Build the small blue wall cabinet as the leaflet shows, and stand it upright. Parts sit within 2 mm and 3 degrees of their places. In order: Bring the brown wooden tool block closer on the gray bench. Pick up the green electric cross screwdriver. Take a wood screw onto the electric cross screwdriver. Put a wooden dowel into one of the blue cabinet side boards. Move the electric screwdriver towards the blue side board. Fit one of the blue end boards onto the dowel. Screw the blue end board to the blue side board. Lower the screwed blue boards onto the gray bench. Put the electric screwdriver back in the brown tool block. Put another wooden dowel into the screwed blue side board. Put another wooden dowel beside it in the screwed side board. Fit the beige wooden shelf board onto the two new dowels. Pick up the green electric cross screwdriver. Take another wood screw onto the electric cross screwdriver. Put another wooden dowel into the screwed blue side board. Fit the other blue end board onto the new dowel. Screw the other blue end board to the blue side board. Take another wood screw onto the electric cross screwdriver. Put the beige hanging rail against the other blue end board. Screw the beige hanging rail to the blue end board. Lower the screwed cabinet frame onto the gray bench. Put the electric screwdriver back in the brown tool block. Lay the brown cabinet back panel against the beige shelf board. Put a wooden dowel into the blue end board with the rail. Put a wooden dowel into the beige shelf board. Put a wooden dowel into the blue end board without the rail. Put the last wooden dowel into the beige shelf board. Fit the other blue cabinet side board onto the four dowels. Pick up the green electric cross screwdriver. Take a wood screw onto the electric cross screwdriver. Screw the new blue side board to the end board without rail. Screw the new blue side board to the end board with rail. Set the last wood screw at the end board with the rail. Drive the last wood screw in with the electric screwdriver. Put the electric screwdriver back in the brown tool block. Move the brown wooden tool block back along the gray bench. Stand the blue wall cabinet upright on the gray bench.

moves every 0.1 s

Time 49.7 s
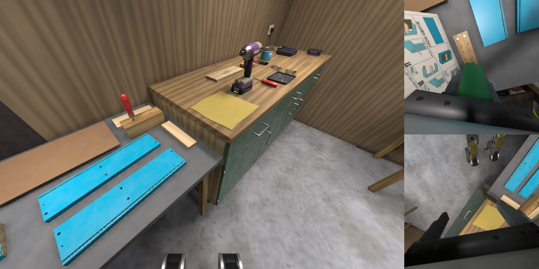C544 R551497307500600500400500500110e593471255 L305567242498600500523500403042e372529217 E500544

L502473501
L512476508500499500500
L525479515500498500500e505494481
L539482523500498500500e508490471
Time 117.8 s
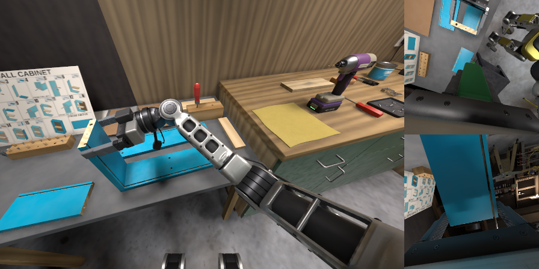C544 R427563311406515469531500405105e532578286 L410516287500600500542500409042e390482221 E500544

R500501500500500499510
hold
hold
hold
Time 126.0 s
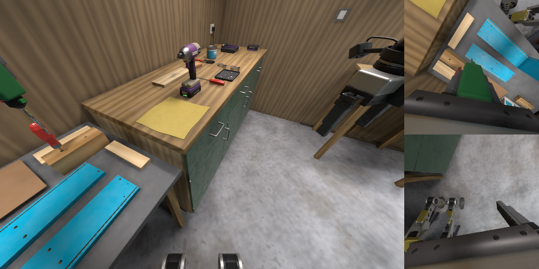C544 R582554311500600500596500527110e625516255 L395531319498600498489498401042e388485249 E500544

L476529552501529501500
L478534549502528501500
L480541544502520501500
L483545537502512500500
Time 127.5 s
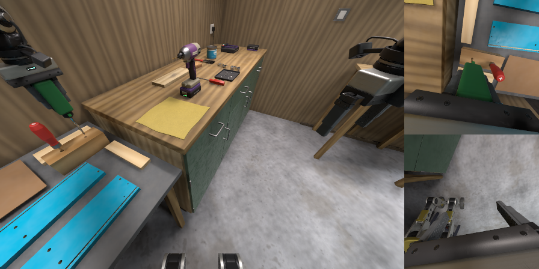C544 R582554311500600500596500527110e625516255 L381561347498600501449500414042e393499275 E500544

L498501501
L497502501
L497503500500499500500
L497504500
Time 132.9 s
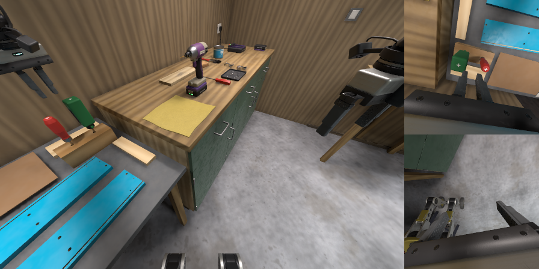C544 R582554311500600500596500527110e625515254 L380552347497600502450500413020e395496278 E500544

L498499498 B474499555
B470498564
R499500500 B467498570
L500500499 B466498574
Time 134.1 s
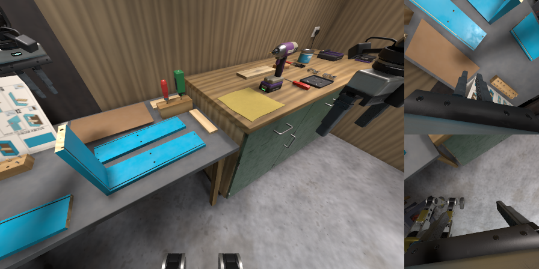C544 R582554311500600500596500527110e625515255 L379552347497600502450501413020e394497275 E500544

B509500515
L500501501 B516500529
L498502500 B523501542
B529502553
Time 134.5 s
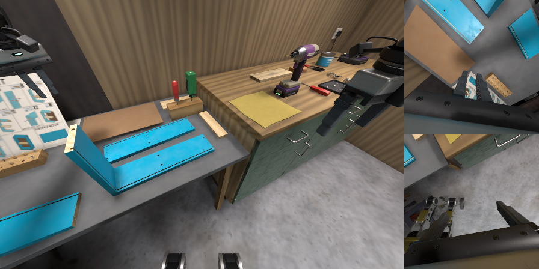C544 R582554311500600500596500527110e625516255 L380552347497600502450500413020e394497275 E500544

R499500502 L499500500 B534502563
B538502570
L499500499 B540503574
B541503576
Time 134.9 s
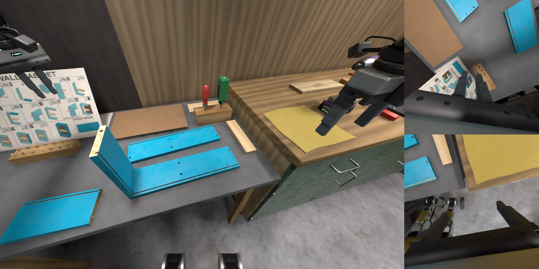C544 R582554311500600500596500527110e626515249 L379552347497600502450500413020e395496275 E500544

R499500500 B541503576
B540503574
B537502568
B532502560
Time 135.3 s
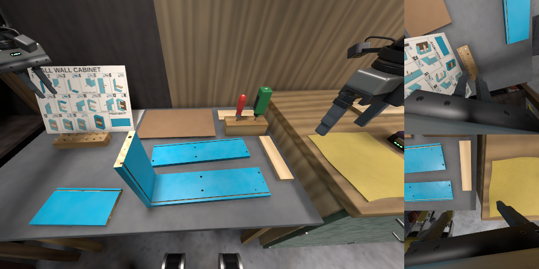C544 R582554311500600500596500527110e625515255 L379552347497600502450500413020e394496274 E500544

L500500500 B527501550
R501500498 B521501539
L501500500 B514500527
L502499500 B507500513
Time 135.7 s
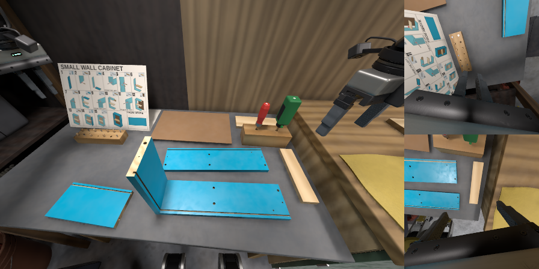C544 R582554311500600500596500527110e625515255 L379552347497600502450500413020e394497274 E500544

R501499498 L502499500
hold
hold
hold
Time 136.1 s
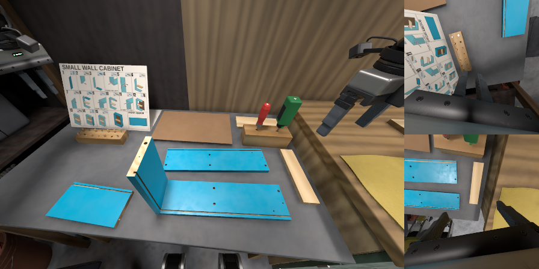C544 R582554311500600500596500527110e625516255 L380552347497600502450500413020e394497275 E500544

L506496489
L513490476
L520484461
L525481452
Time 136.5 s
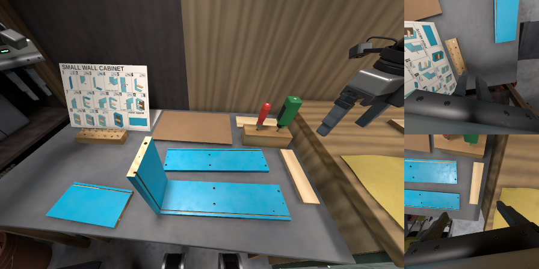C544 R582554311500600500596500527110e625516255 L386547335497600502450501413020e390492265 E500544

L528481447
L529482445
L530485444
L531487444499499499500
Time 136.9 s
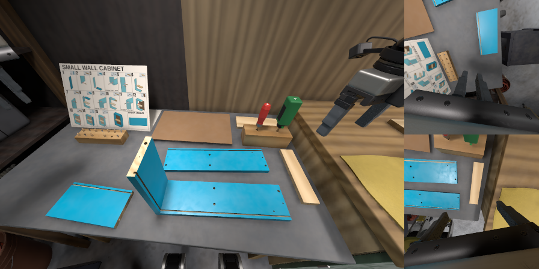C544 R582554311500600500596500527110e625516255 L399540312497600503450501414020e383491243 E500544

L531491444499497498500
L531494446500495496500
L528499454501490492500
L525503463501485489500e482542483
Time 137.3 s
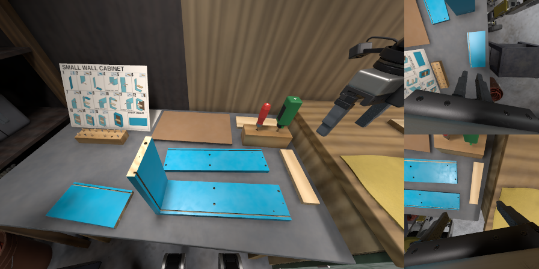C544 R582554311500600500596500527110e625516255 L412538292504600506460507409020e377500228 E500544

L522505470501484488500e483547491
L519508477501485488500e490536488
L517510482501485489500e499515477
L515518489500483488500e505501467
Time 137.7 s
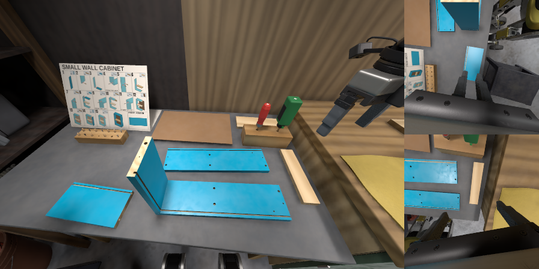C544 R582554311500600500596500527110e625516255 L420542282518598511483514402020e373514221 E500544

L514531497500479486500
L510541511499479488500
L503545526498483492500
L496545538497489497500
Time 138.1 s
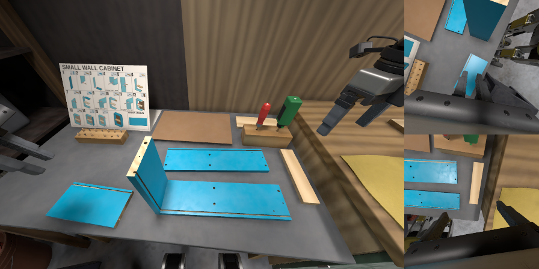C544 R582554311500600500596500527110e625516255 L423557287529595516510513401020e374513215 E500544

L490543546496494502500
L486539550496497505500
L484536552496499507500
L483532554497501508500e509562562
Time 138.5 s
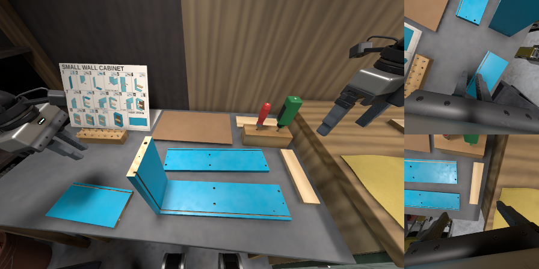C544 R582554311500600500596500527110e625516255 L418574307523597511515508401020e370533239 E500544

L482530555497502508500e517551556
L481528556497502509500e523538554
L480527556496502510500
L480525557496503510500
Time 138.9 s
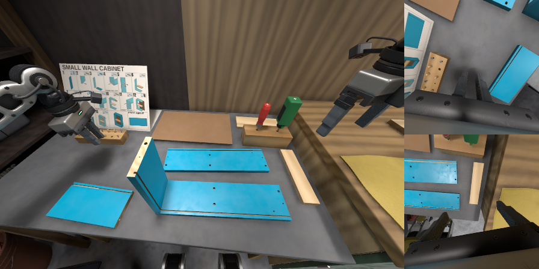C544 R582554311500600500596500527110e625516255 L409588334510599504511503401020e379551263 E500544

L480523557497503509500
L480521555498503508500
L482518551499502506500
L485515545499501504500
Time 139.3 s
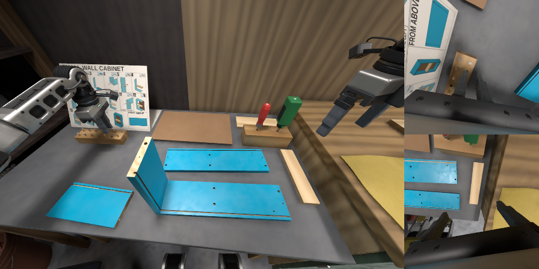C544 R582554311500600500596500527110e625516255 L402596354502600501508500400020e393552283 E500544

L488512535500501503500
L492508523
L496504510
hold
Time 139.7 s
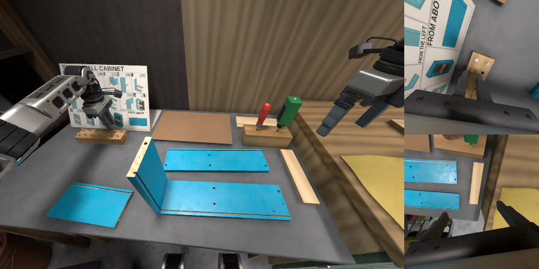C544 R582554311500600500596500527110e625516255 L399599364499600500507500400020e403548292 E500544

hold
hold
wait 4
L501508500
L501515500
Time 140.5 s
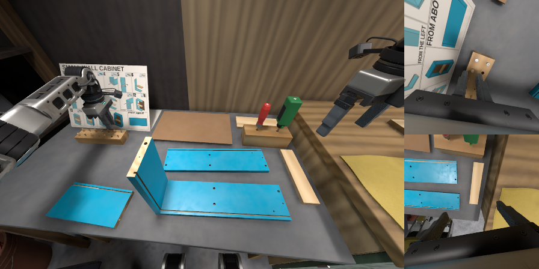C544 R582554311500600500596500527110e625516255 L399599364499600501507501400020e403549292 E500544

L501518499
L500516499
L500510500
hold
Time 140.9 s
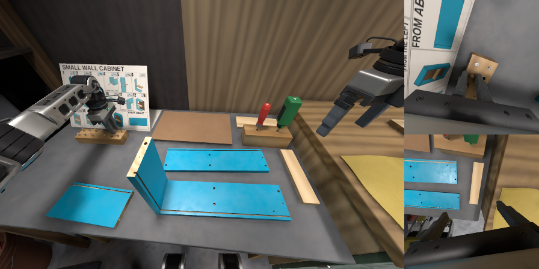C544 R582554311500600500596500527110e625516255 L399606364499600500507501400020e404551292 E500544

hold
L500500500500500500480
hold
hold
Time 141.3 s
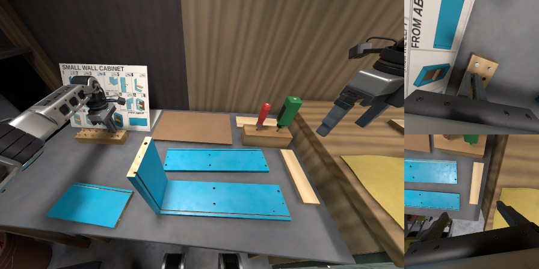C544 R582554311500600500596500527110e625516255 L399607364499600500507501400006e404551292 E500544

hold
hold
hold
hold
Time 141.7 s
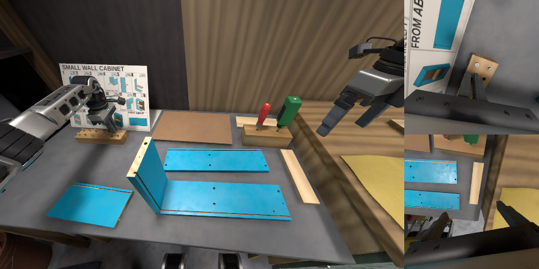C544 R582554311500600500596500527110e625516255 L399607364499600500507501400006e404551292 E500544

L500498500
L500489499
L500479499
L500474500
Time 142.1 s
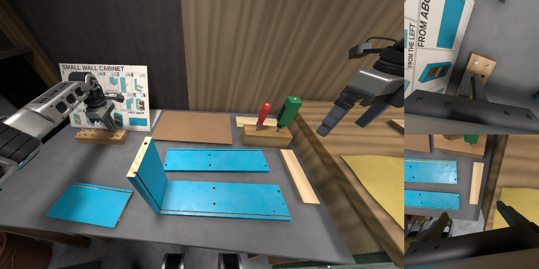C544 R582554311500600500596500527110e625516255 L399602364499600501507501400006e403550291 E500544

L501475500
L500485500
hold
L500500500
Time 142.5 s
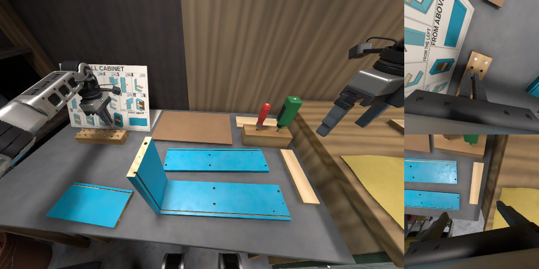C544 R582554311500600500596500527110e625516255 L399595364499600501507501400006e402547292 E500544

hold
hold
L503500501
L509498504
L519495508
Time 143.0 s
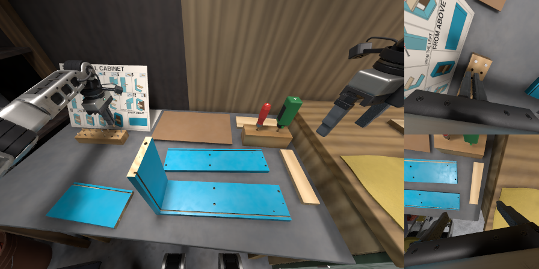C544 R582554311500600500596500527110e625516255 L401595365499600501507501400006e403547293 E500544

L530492512
L542489514500501500500e521490515
L554487515e526486517
L569485514500501500500e533484518
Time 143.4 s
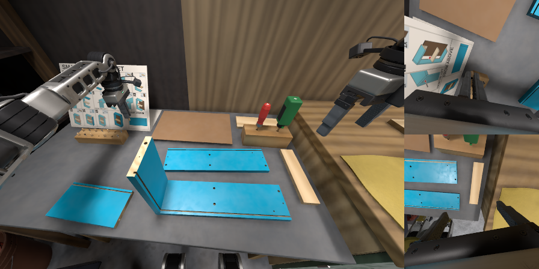C544 R582554311500600500596500527110e625516255 L422590371499600500506500400006e412543299 E500544

L587484509500502500500e539484518
L604484499500503500500e541483515
L613487484500503499500e539486512
L610493468500503499500e532486508
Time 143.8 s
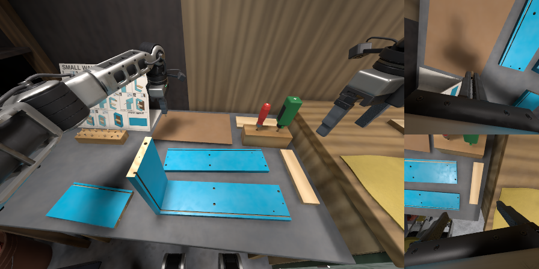C544 R582554311500600500596500527110e625516255 L466584368499600501502501400006e429536305 E500544

L598501456e527489506
L582508448499501499500e520491503
L567512444e514491502
Re500502500 L552516441e510491501
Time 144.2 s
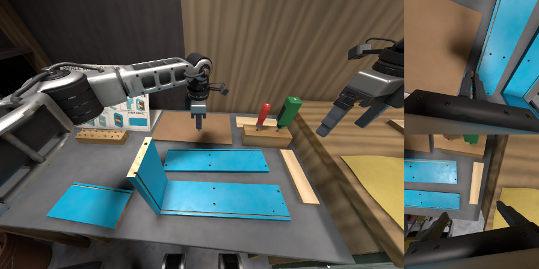C544 R582554311500600500596500527110e625516255 L499588346499600501500501400006e439532307 E500544

L540518441e507490500
L530520442499499499500e506492500
L520520445499498499500e505492500
L512519449499497499500e504492500
